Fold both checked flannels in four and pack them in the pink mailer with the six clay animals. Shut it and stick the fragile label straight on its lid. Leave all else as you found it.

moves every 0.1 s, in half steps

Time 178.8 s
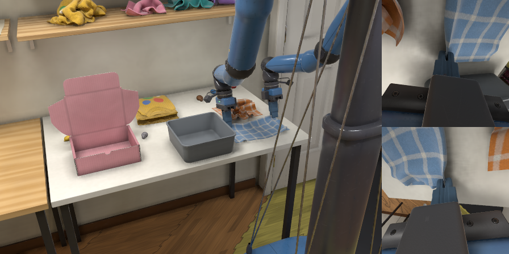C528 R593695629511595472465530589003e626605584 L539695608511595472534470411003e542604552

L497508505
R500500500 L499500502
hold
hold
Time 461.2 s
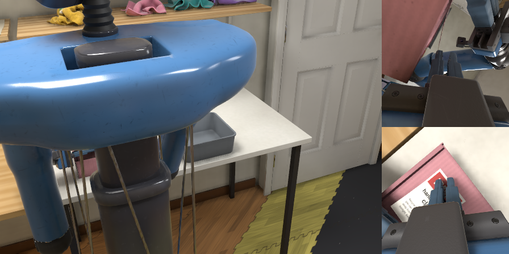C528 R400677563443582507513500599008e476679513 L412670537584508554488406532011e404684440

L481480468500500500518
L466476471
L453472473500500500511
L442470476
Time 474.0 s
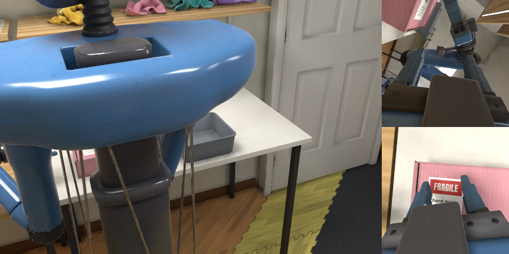C528 R404671563465580548581500559061e473680505 L384656524584508554488406532079e395685453

R536478502508500507500
R537484503509500505519 L500498500500500500505
R533490503507500504500 L498498499
R527492502505500503500
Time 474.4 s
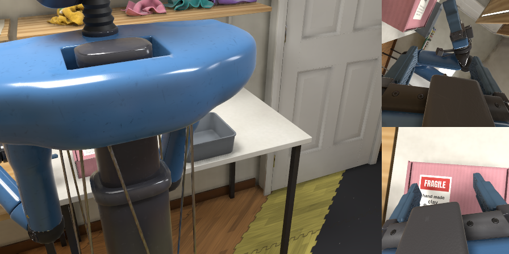C528 R411667564461576553581501559094e479682503 L384656524584508554488406532094e395685453

R515496502
hold
hold
R500500500 L500498500
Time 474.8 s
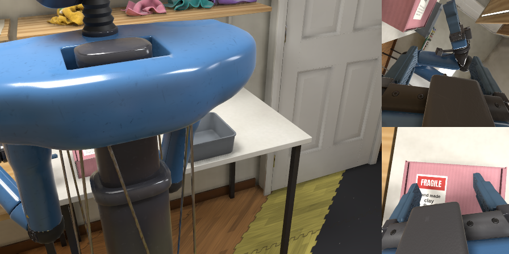C528 R413667564461575554581501559094e480682502 L384656524584508554488406532094e395685453

R500494500 L500494500
R501484498e500484500 L500484500e500484500
R500472500e504470498 L500472500e501470498
R500464500e504460498 L501464498e503460499
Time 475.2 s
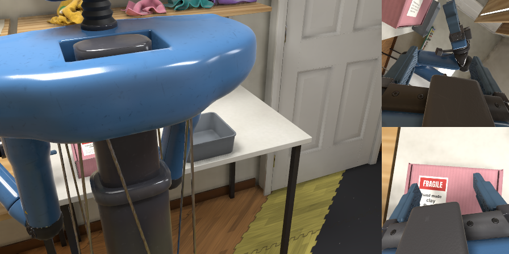C528 R413662564461575554581501559094e480679502 L384651524584508554488406532094e395681453

R501458498e499458502 L501456498e500460500
R501448498e491456507 L500448500e496458502
R500448500e493458505 L500450500e496460502
R499456502e496460502 L500456500e499460502
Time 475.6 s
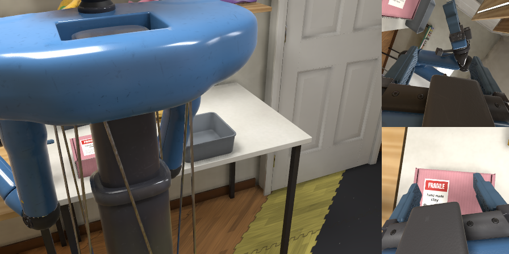C528 R413651564461575554581501559094e479670503 L384640524584508554488406532094e394672453

R500462500e501460498 L500462500e500460500
R500462500e503460499 L500462500e501460498
R500460500e500460500 L501460498e500460500
R500462500e500460500 L500462500e500460500
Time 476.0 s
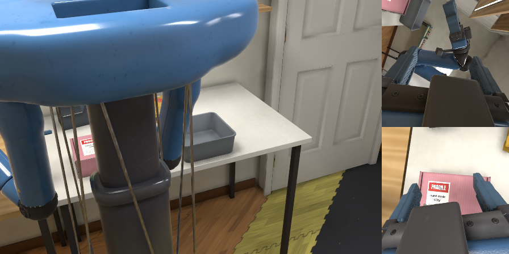C528 R413643564461575554581501559094e479661503 L384631524584508554488406532094e394663453

R500460500e500460500 L500462500e500460500
R500458500e500460500 L500458500e500460500
R500458500e500460500 L500458500e500460500
R501460498e500460500 L500458500e500460500
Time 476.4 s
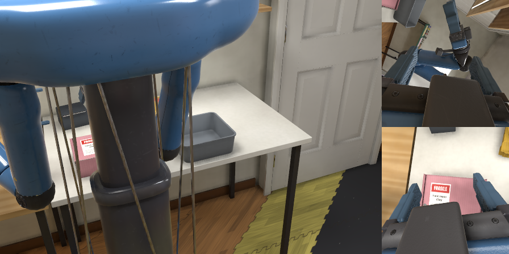C528 R413633564461575554581500559094e479652503 L384622524584508554488406532094e394654453

R501460498e500460500 L500460500e500460500
R500462500e501460498 L500462500e501460498
R500462500e503460499 L500462500e503460499
R500460500e501460498 L501460498e501460498
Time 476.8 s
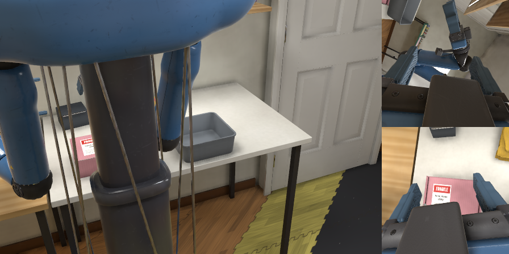C528 R413625564461575554581500559094e479643503 L384614524584508554488406532094e394645453

R500460500e500460500 L501460498e501460498
R500462500e503460499 L500462500e501460498
R500470500e507462495 L500470500e504460498
R500480500e509472493 L502480501e504470498
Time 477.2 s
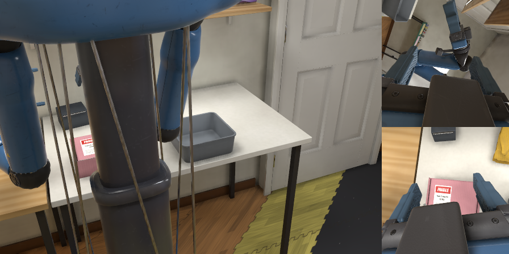C528 R413617564461575554581500559094e480634503 L384606524584508554488406532094e395637453

R502490501e504488498 L502490501e503486499
L500496500
R500498500
hold
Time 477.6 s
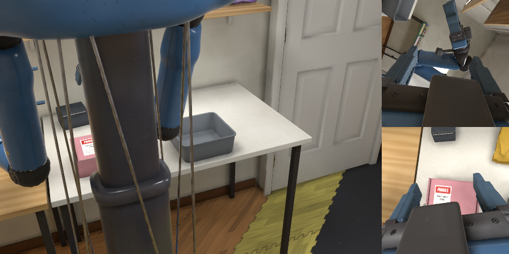C528 R413617564461575553581500559094e480632502 L384606524584508554488406532094e395635453

hold
hold
hold
hold
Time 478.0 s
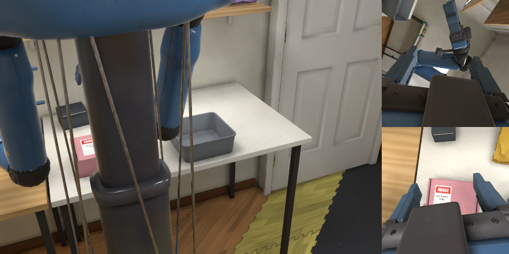C528 R413617564461575554581500559094e480632502 L384606524584508554488406532094e395635453

hold
hold
hold
hold
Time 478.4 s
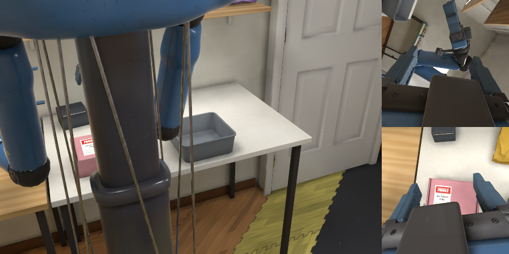C528 R413617564461575554581501559094e480632502 L384606524584508554488406532094e395635453

done
